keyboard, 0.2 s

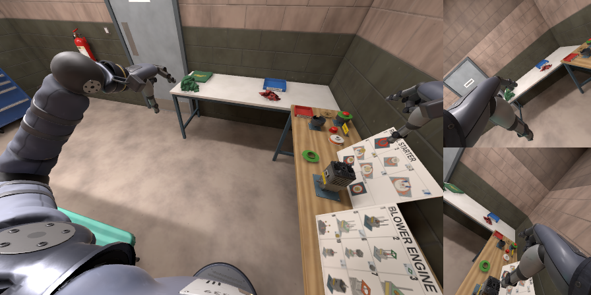R 422 212 308, 14 87 48, 23 -50 83, 70, tips 15 -13 123, 15 101 125, 6 43 74, -10 40 66, -22 39 59. L -189 230 461, 17 88 44, -32 47 -82, 96, tips 15 13 123, 24 -106 124, 6 -106 126, -10 -40 66, -22 -39 60. Base. Camera 1626, 0 72 69, 100 0 0

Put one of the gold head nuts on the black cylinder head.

B -38 0 0.0
